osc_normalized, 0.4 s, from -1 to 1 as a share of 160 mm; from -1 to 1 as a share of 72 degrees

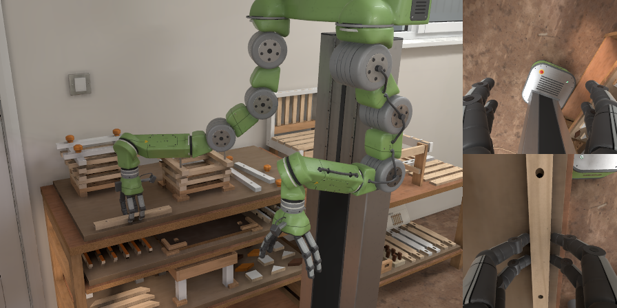R 483 -403 39, -1 0 -100, 0 100 0, 26, tips 19 -20 147, 18 22 146, -18 21 147, -18 -21 147. L 265 191 110, 0 0 -100, 34 -94 0, 126, tips 18 74 147, 18 -74 147, -18 -74 147, -18 74 147. Base. Camera 945 1017 770, -49 -81 -33, -86 52 1

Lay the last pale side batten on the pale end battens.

[0.000, 0.000, 0.000, 0.000, 0.000, 0.000, 0.88, 0.000, 0.106, -0.054, 0.000, -0.157, -0.073, 0.000, -0.154, -0.079, 0.000, 0.149, -0.072, 0.000, 0.000, 0.000, 0.000, 0.000, 0.000, -1.00, 0.000, 0.000, 0.000, 0.000, 0.000, 0.000, 0.000, 0.000, 0.000, 0.000, 0.000, 0.000, 0.000, 0.000, 0.000]
